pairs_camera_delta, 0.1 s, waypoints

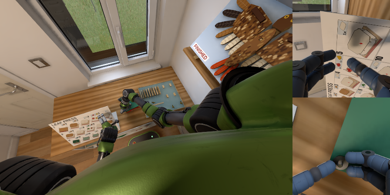R -194 118 961, -3 46 88, 61 -69 39, 14, tips 0 -17 129, 12 14 130, -12 14 130. L -327 151 726, -60 -48 64, 13 73 67, 18, tips 0 18 146, 12 -17 146, -12 -17 147. Base. Head -20 64. Camera 1771, 0 -43 -90

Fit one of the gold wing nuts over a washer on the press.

R: position x=+0 y=+0 z=-1 rotation rx=+0.1 ry=+0.2 rz=+0.1 grip=+9 thumb thumb_x=+0 thumb_y=-3 thumb_z=+0 index index_x=+0 index_y=+6 index_z=+0 middle middle_x=+0 middle_y=+6 middle_z=+0 | L: position x=+1 y=+0 z=-1 rotation rx=-0.1 ry=+0.2 rz=-0.2 grip=-1 thumb thumb_x=+0 thumb_y=-1 thumb_z=-1 index index_x=+0 index_y=+1 index_z=+0 middle middle_x=+0 middle_y=+0 middle_z=+0 | base forward=+0 left=+0 turn_left=+0.1 | head pan=+0.1 tilt=+0.0
